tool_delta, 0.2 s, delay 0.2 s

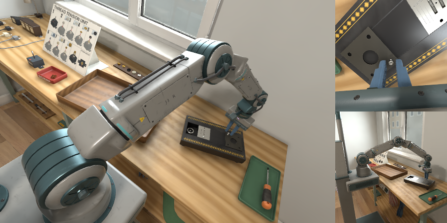R 415 582 523, 0 100 0, -66 0 75, 18. Base. Camera 662, 13 69 71, 98 -18 0

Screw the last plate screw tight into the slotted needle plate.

R500499502500500396500 B500500500
